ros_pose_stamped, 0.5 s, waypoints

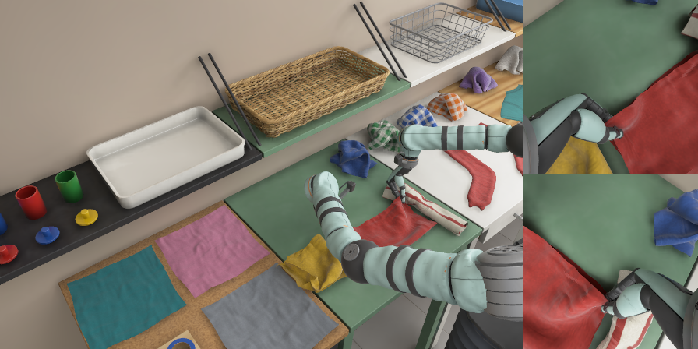R 542 -126 31, -66 23 -72, 74 3 -67, 0, tips 11 35 104, 17 40 105, 2 41 106. L 543 118 31, -66 -22 -72, -74 5 67, 0, tips 14 -33 105, 19 -41 105, 7 -40 107. Base. Camera -69 796 1028, 64 -42 -65, -58 -81 -4
right_pose: {position: {x: 0.5417, y: -0.1264, z: 0.0305}, orientation: {x: -0.673, y: -0.637, z: 0.171, w: 0.334}}
right_gripper: {position: 0.0000}
right_thumb: {thumb_x: 0.0107, thumb_y: 0.0353, thumb_z: 0.1045}
right_index: {index_x: 0.0173, index_y: 0.0398, index_z: 0.1047}
right_middle: {middle_x: 0.0022, middle_y: 0.0406, middle_z: 0.1060}
left_pose: {position: {x: 0.5426, y: 0.1184, z: 0.0306}, orientation: {x: 0.669, y: -0.643, z: -0.173, w: 0.332}}
left_gripper: {position: 0.0000}
left_thumb: {thumb_x: 0.0142, thumb_y: -0.0327, thumb_z: 0.1054}
left_index: {index_x: 0.0189, index_y: -0.0405, index_z: 0.1050}
left_middle: {middle_x: 0.0066, middle_y: -0.0402, middle_z: 0.1066}
base: {forward: 0.0000, left: 0.0000, turn_left: 0.000}

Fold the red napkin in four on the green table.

right_pose: {position: {x: 0.5434, y: -0.1293, z: 0.0298}, orientation: {x: -0.673, y: -0.637, z: 0.171, w: 0.334}}
right_thumb: {thumb_x: 0.0149, thumb_y: 0.0543, thumb_z: 0.0967}
right_index: {index_x: 0.0161, index_y: 0.0264, index_z: 0.0986}
right_middle: {middle_x: 0.0045, middle_y: 0.0330, middle_z: 0.1020}
left_pose: {position: {x: 0.5431, y: 0.1146, z: 0.0290}, orientation: {x: 0.669, y: -0.641, z: -0.173, w: 0.335}}
left_thumb: {thumb_x: 0.0143, thumb_y: -0.0545, thumb_z: 0.0967}
left_index: {index_x: 0.0159, index_y: -0.0279, index_z: 0.0991}
left_middle: {middle_x: 0.0046, middle_y: -0.0319, middle_z: 0.1020}
base: {forward: -0.0001, left: 0.0000, turn_left: 0.000}
